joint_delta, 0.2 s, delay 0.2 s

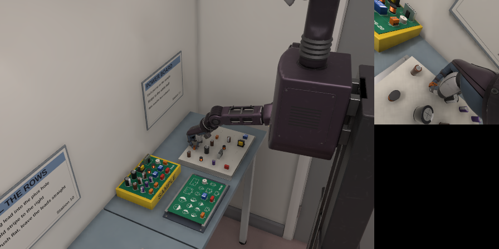R joints 0 30 -8 82 21 -43 15, 449 -318 829, 0 0 -100, 99 -14 0, 0, tips 12 30 104, 14 46 105, 6 37 56, -8 33 51, -18 33 45. Torso joints 839. Base. Camera 63 790 1792, 28 -76 -59, -94 -33 -3

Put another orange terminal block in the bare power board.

R491513510549503461512501t504522491i503479489m500501498r500501498l500501498
